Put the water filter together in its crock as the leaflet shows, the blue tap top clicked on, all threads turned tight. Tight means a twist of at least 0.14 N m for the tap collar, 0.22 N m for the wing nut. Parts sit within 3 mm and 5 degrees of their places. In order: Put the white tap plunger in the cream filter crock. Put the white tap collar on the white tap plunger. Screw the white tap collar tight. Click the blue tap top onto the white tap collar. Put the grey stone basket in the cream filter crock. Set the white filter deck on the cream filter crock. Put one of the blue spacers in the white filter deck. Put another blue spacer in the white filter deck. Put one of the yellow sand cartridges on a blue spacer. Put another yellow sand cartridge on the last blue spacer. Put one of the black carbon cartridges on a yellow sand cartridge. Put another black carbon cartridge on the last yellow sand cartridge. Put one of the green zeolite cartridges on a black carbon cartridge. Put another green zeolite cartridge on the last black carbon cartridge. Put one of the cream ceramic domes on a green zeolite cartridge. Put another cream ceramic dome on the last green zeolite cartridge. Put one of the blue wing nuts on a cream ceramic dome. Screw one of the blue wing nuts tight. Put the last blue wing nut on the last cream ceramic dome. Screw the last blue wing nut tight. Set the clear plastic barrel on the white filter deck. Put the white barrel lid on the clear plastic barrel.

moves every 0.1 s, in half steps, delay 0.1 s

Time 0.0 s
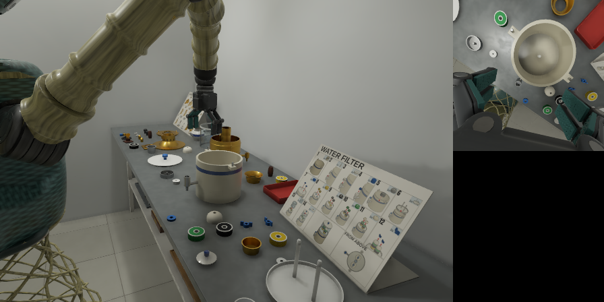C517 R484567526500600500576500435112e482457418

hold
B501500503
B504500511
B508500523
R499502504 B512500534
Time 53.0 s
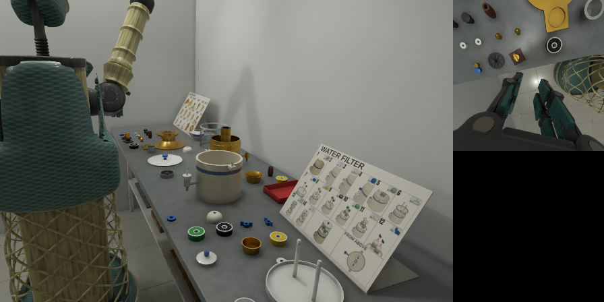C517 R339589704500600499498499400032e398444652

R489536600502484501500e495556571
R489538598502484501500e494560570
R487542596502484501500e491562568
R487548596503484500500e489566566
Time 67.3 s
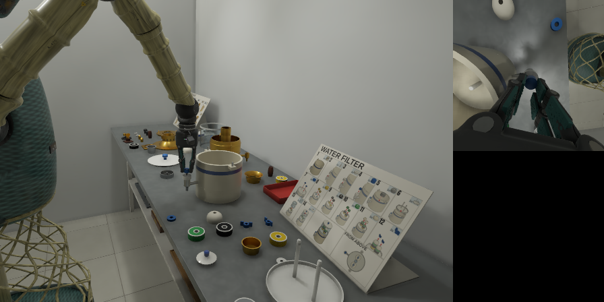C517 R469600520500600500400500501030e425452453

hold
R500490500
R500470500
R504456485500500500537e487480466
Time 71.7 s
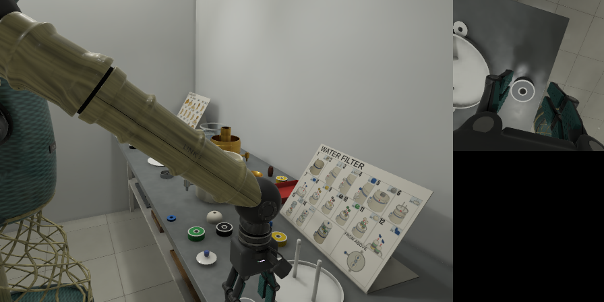C517 R518618372500600500409500458067e424490347

hold
R496506520
R492516538
R493530536e517508514
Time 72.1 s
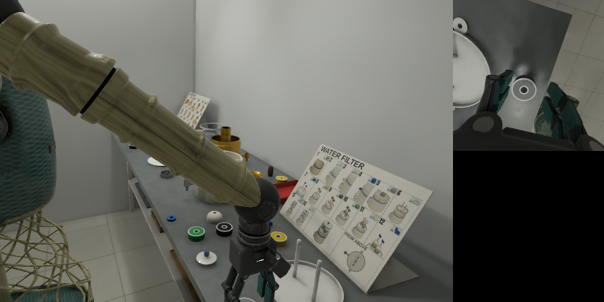C517 R517620376500600500409500458067e425489349

R496542520
R498548506
R500540503
R499522502
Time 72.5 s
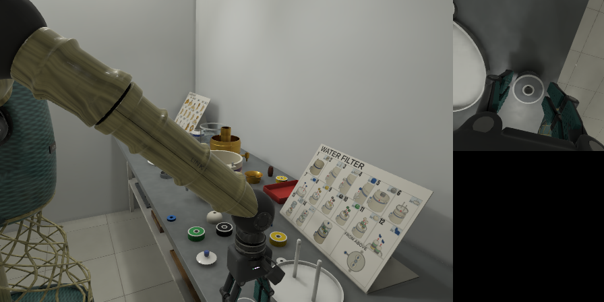C517 R517629379500600500409500458067e430493352

hold
hold
R499500502500500500460
R499500502500500500460
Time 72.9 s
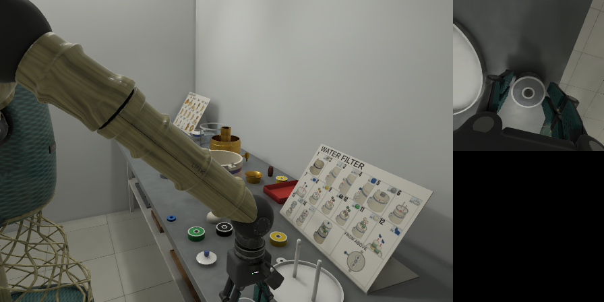C517 R517630379500600500409500458067e430494352

R499498502500500500460
R500498500500500500460
R500498500500500500490
R499498502500500500490
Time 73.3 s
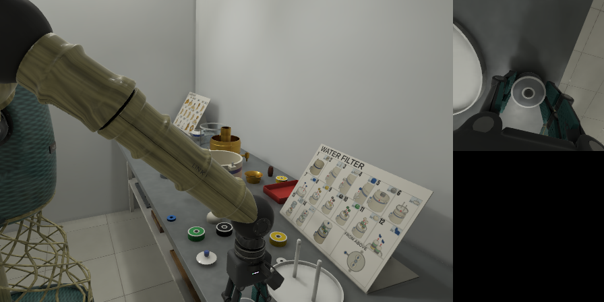C517 R517630379500600500409500458056e430494352

R499498502500500500490
hold
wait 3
R500474503
R499448507e478476492
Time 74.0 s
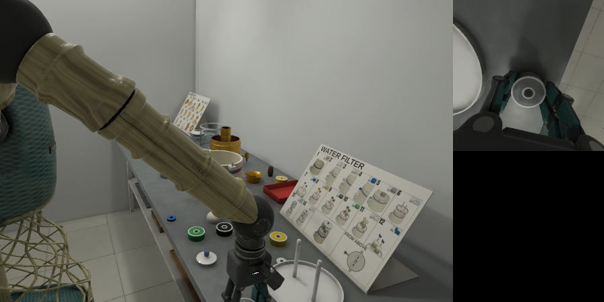C517 R517627379500600500409500458056e429493352

R495422525e474464497
R491412545e477452509
R492414566e485446527
R492424582e493450536
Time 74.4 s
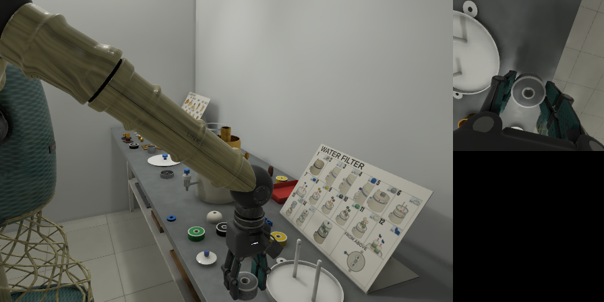C517 R516612387500600500409500458056e425483353

R490436590e499454541
R489444595e503456547
R486450598e504460548
R488454599e506466549
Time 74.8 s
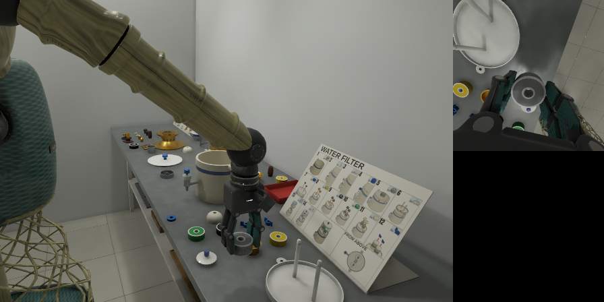C517 R514599407500600499409500458056e425473363

R488460602e509468552
R489464603e511470556
R488466605e512472557
R485468605e511474559
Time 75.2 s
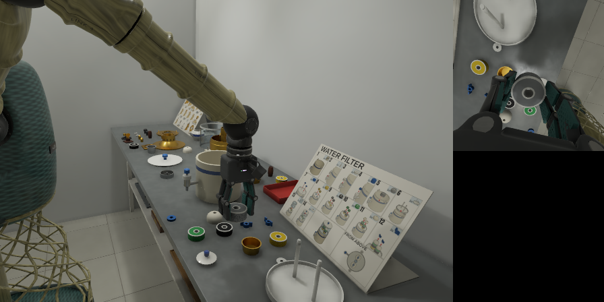C517 R511591430500600499409500459056e427466376

R487470603e511476561
R487474603e513480563
R487476606e514482564
R487476609e513484568
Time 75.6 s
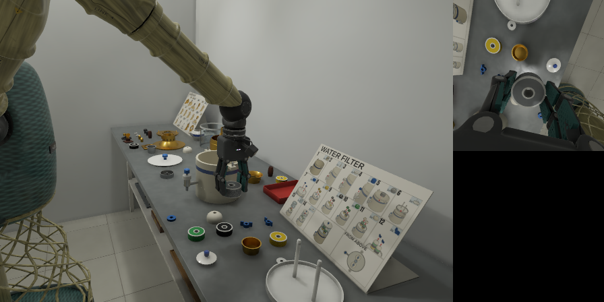C517 R509586452500600499409500459056e430461390

R488478608e512486570
R487482606e512490570
R487484606e512492570
R486486608e511494571
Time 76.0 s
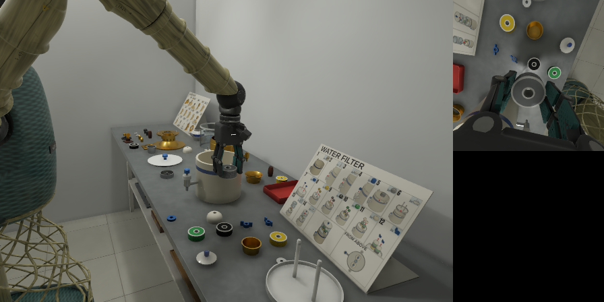C517 R506582475500600499409500459056e433459406

R488486608e509496573
R486488608e511500574
R487492609e510504576
R487496606e508506577
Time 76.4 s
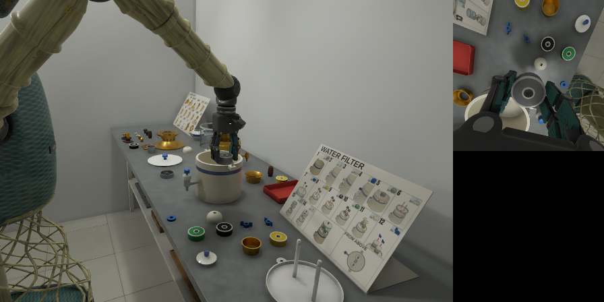C517 R503579499500600499409500459056e435459423

R487498609e510510579
R487502606
R488510605
R489518598e511524574
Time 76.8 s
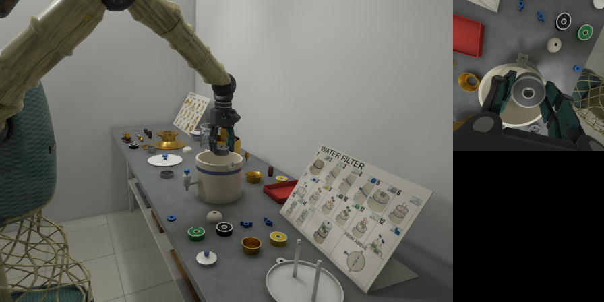C517 R501580522500600499409500459056e436461442

R491526570
R496530539
R498518514
R499504504
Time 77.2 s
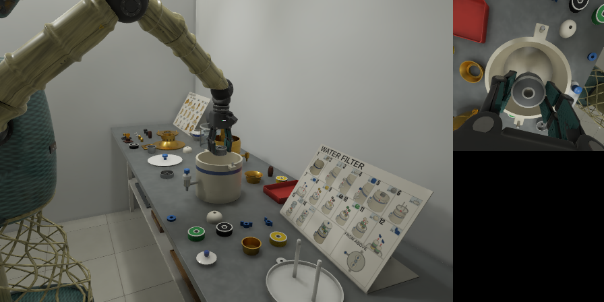C517 R500586533500600500409500459056e438465450

hold
hold
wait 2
R498500499
R498500496
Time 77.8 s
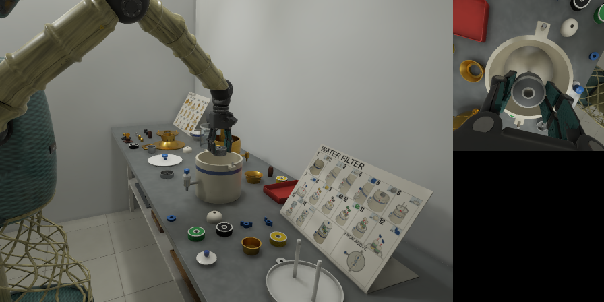C517 R500585533500600500409500458056e438465450

hold
hold
hold
R500518503
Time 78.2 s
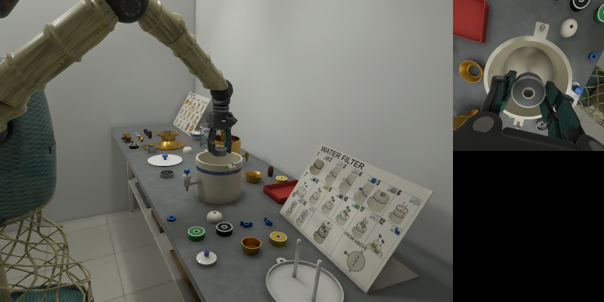C517 R500586532500600500409500458056e438465450

R500540503
R502560501e521530512
R500570500
R500572500
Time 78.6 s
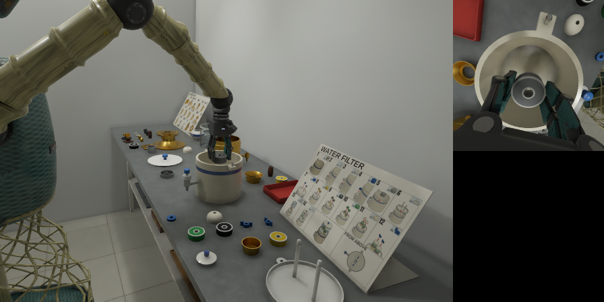C517 R500597533500600500409500458056e442471453

R499566502
R499556502e519530511
R498548499500500500500e518528507
R501540498
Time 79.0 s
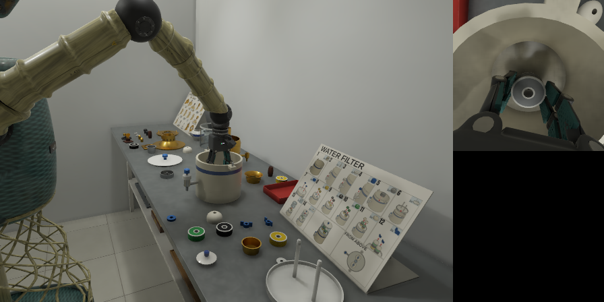C517 R500610533500600500409500458056e446477456

R500532500
R499518502
hold
R500500500
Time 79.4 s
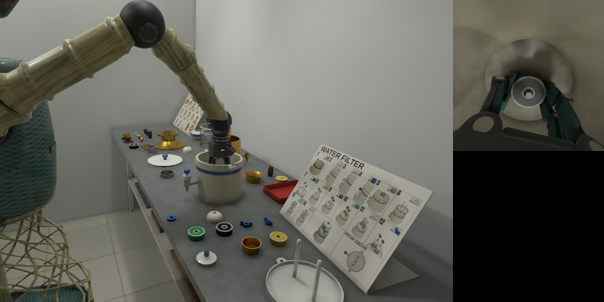C517 R500615533500600500409500458056e447479458

hold
R500500500500500500511
hold
hold
hold
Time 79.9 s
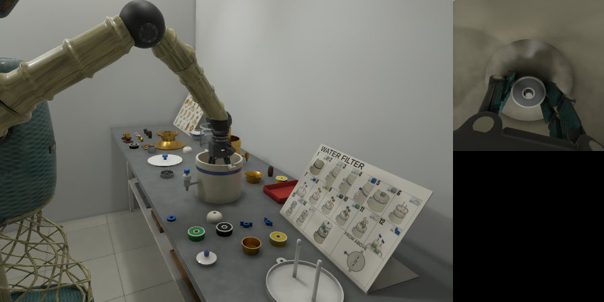C517 R500615533500600500409500458067e447480458

R500496500
R500476500
R499450502
R497418500e479460475
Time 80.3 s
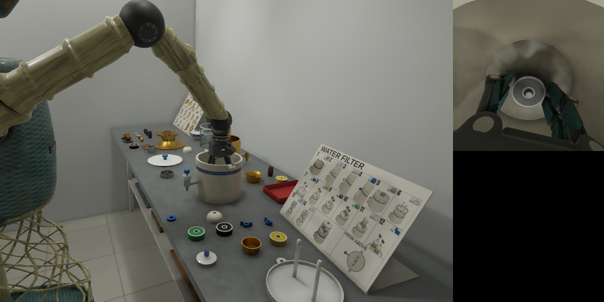C517 R500612533500600500409500458067e445477457

R500400497500500500540e476454467
R506398490500500500540e475456464
R509410479500496500540
R523428451499490502532
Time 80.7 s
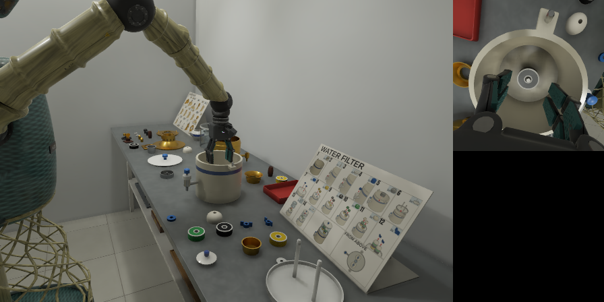C517 R500591531501600500409501458092e440467449

R534444424499482502500
R544464407502474501500e510498410
R546478401500468500500e515510403
R545488399500466500500e515516411
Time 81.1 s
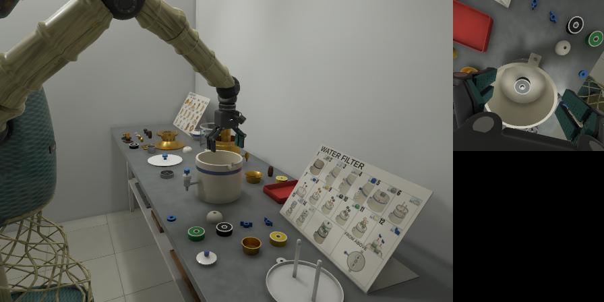C517 R508580514500600501417500444112e441466431

R545492402500466500500e511518415
R545494399498466499500e509520417
R546498398498466499500e510524420
R546502398499466502500e510528422
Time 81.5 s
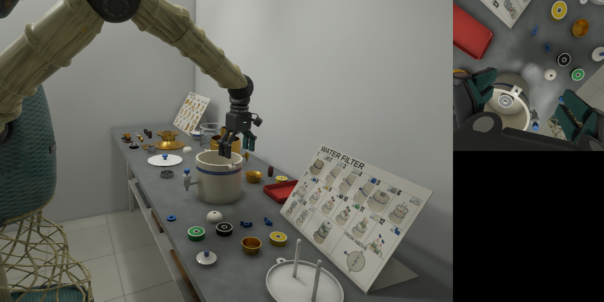C517 R518579493500600500434501425112e443470412

R546506401499468502500e508530428
R546510401498468499500e505532429
R546510401498466499500e502534432
R544510401498466499500e501534436
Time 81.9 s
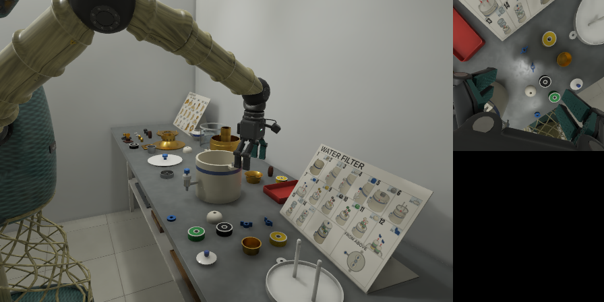C517 R528581471500600500455500411112e444477396

R545512402498466499500e502536439
R544514404500468500500e502538444
R545516402500468500500e502538447
R545518402498466499500e503540450
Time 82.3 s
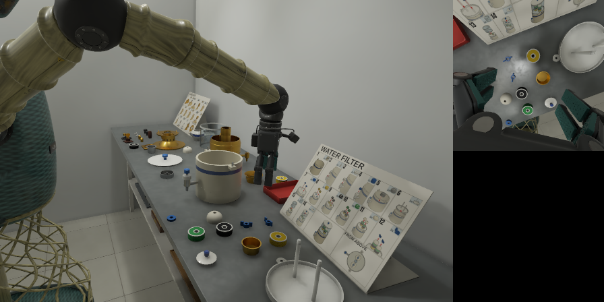C517 R537584449499600501480500402112e445486383

R544520401498466499500e502540454
R544524404498466499500e502542460
R544526404498468499500e504544464
R543528405498468499500e506546468
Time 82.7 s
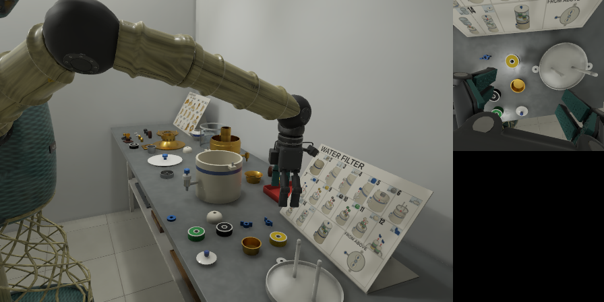C517 R547588428500600500506500400112e446495374

R543532405500468500500
R540538411501470498500
R538544417500476497500
R525544442498486499500
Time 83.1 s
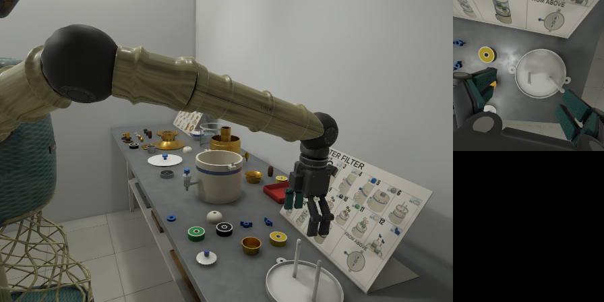C517 R556596407499600501529501404112e448506369

R513538469498494499500
R506522490
hold
hold
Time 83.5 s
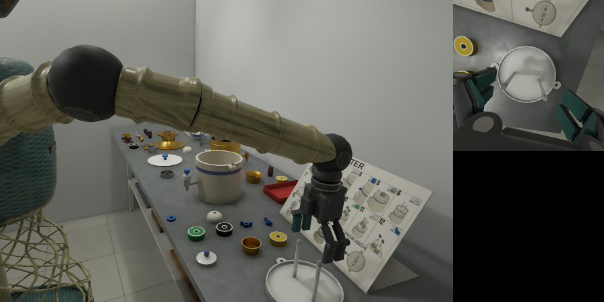C517 R559603401500600500533501406112e449509369

hold
hold
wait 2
R499498504
hold
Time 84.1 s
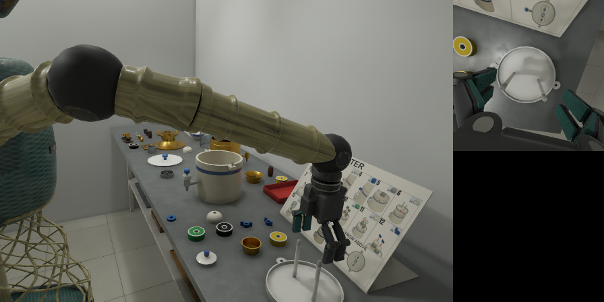C517 R559603401500600500533500406112e449509369

hold
hold
R499510504e503510497
R499524507e506516499
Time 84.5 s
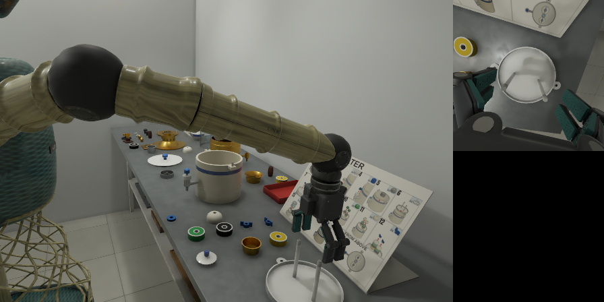C517 R559603401500600500533500406112e449510369

R501538506500498500500e507518504
R499540504e507518504
R499536502e506516502
R499526502e504512501
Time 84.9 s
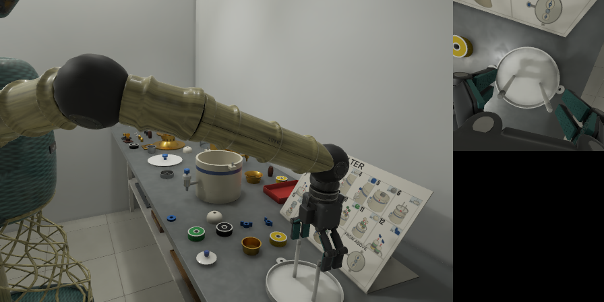C517 R559611402500600500534500406112e451513370

R499514502e503508500
hold
hold
R499498502500500500468
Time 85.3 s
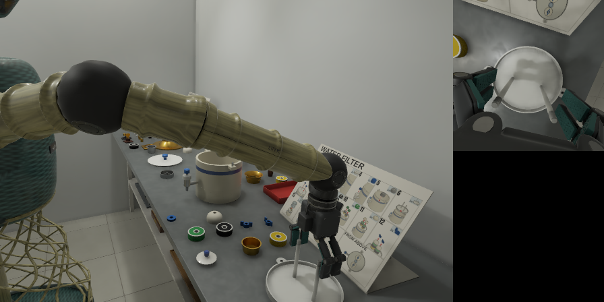C517 R559614402500600500534500406112e451515370

hold
hold
hold
hold
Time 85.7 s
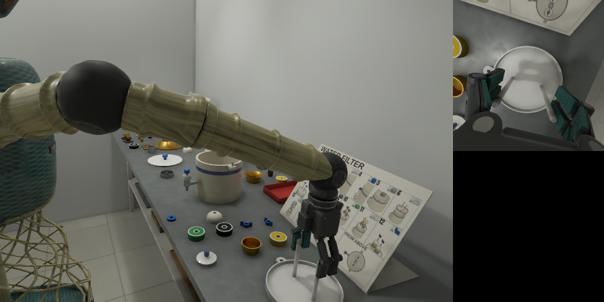C517 R559614402500600500534500406093e451514370

hold
R500476500
R499450502
R495418509
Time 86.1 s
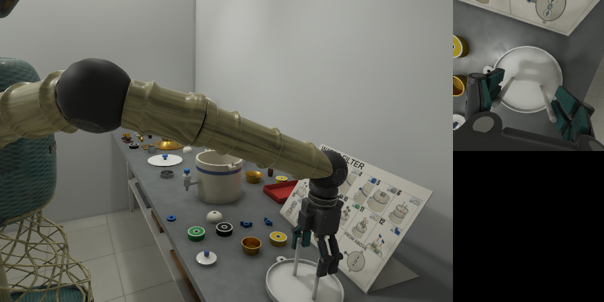C517 R559610402500600500534500406093e450512370

R491402521e484458497
R485400540
R478414557499498502500
R473422573
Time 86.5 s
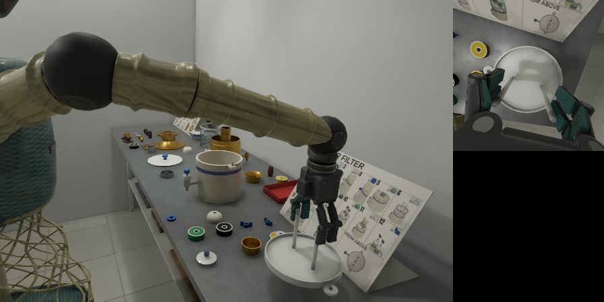C517 R557590409500600500534500406093e447502370

R469432584500496500500e490458518
R467440587500496500500e492462519
R467450590500496500500e495466525
R466454594500496500500
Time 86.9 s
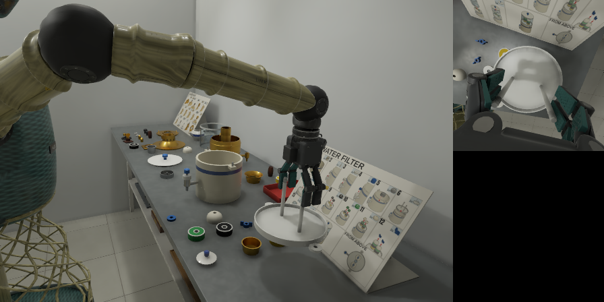C517 R550578427501600500537499407093e445493375

R463458597
R463458597502496501500e501468537
R463464594e503474537
R465470596500496500500e504476539
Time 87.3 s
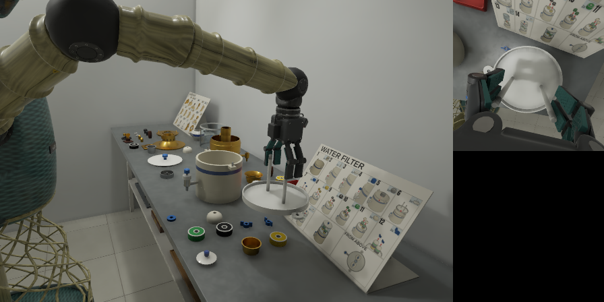C517 R542569448500600500539500408093e445486383

R463472597500496500500e504476545
R461472600e504476548
R462474599500496500500e505476551
R463478597e505478554
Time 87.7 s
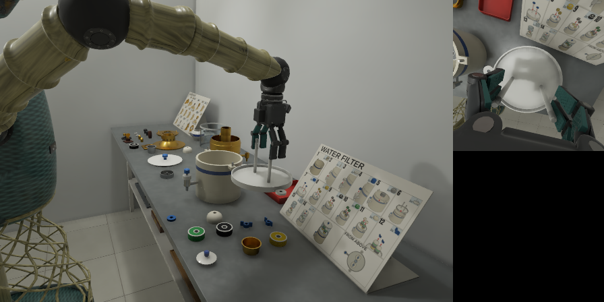C517 R534564469501600500541499409093e445480393

R464480600502496501500e505482556
R464482600502496501500e505484556
R463484597500496500500e505484559
R462486599500496500500e504486561
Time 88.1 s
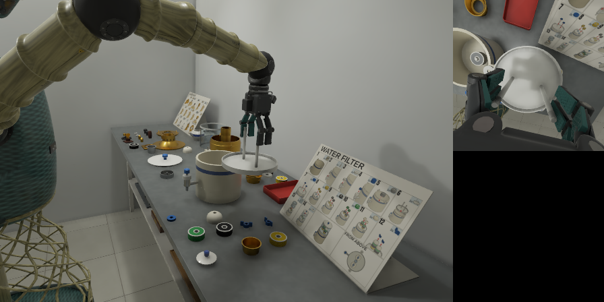C517 R527560491500600500544500410093e446476405

R461488600e503488565
R462492599500496500500e505492566
R462494601500496500500e503494568
R462498601500496500500e504496571
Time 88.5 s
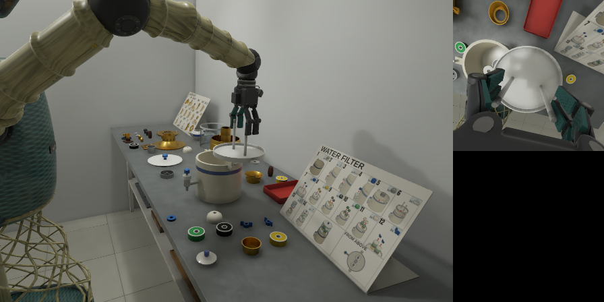C517 R519559512500600500546499411093e447474420

R462504599e504500571
R463512597502496501500
R465520588
R476526563
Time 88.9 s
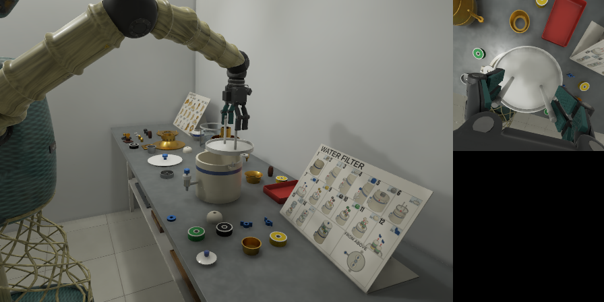C517 R511562533500600500548500412093e448475435

R485528537
R494518513
hold
hold
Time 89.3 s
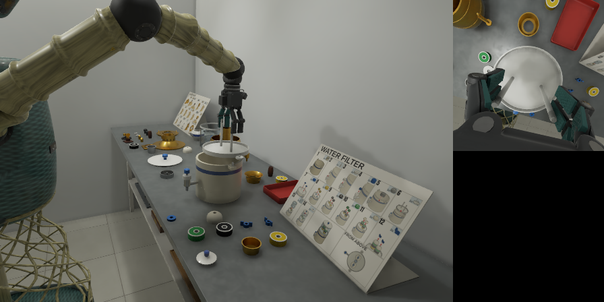C517 R509566538500600500548500412093e448476440

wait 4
R498498499
hold
hold
hold
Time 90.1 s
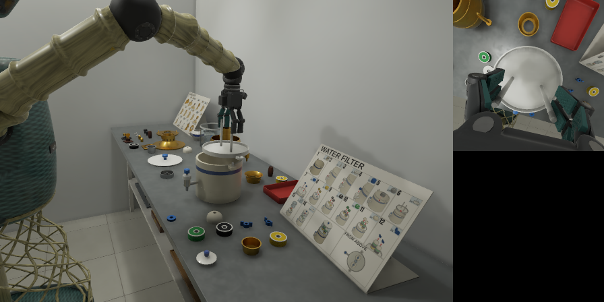C517 R509566538500600500548500412093e448476439

R487502494
R475504487e497492479
R470504483e495490478
R473504485500502500500e494490482
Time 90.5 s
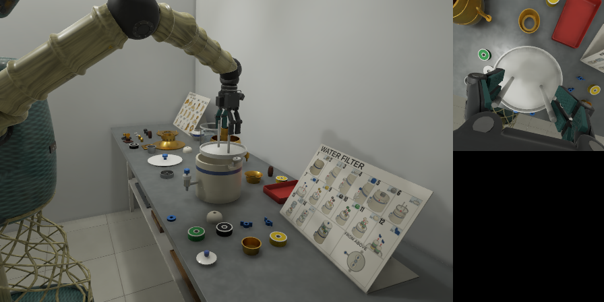C517 R505567535500600500548500412093e447474436

R484502494
R493500499
R499506502
R500512500
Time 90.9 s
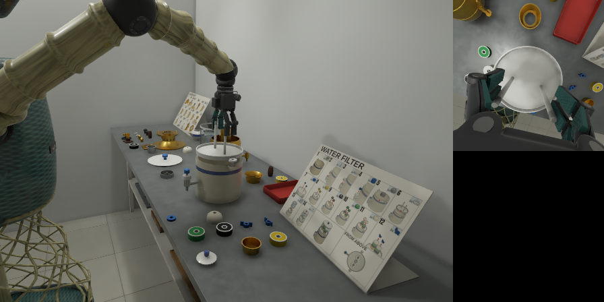C517 R503568535500600500548500412093e447474435

R500516500
R500516500
R500516500
R500514500
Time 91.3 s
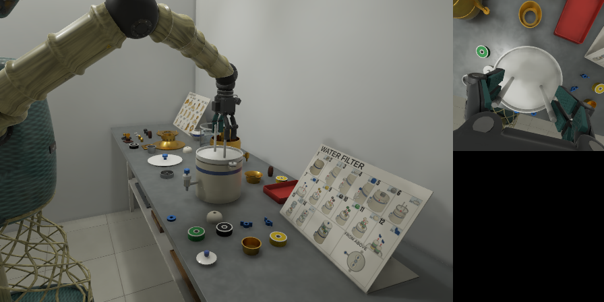C517 R503572535500600500548500412093e448475435

hold
hold
R500504500500500500519
hold
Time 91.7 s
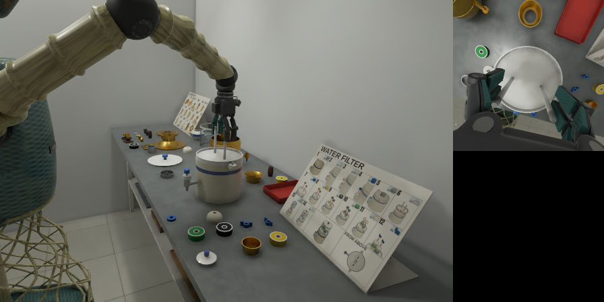C517 R503573535500600500548500412095e448475436

hold
hold
R497494500
R499476502
